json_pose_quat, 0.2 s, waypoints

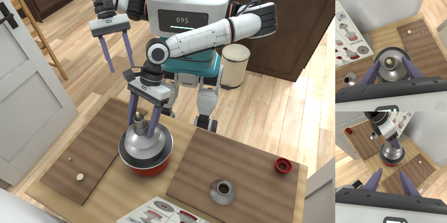R 414 -158 1092, 47 33 -82, 57 -82 0, 62. L 595 -35 1003, 44 -18 -88, -38 -93 0, 77. Base. Camera 945 195 1587, -58 -22 -78, -28 96 -6
{"right": {"position": [0.414, -0.158, 1.092], "rotation": [0.091, -0.910, -0.285, -0.286], "gripper": 0.062}, "left": {"position": [0.595, -0.035, 1.003], "rotation": [0.047, 0.952, -0.185, 0.238], "gripper": 0.077}, "base": [0.000, 0.000, 0.000]}

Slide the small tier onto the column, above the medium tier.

{"left": {"position": [0.584, -0.029, 1.007], "rotation": [0.046, 0.953, -0.181, 0.238]}}
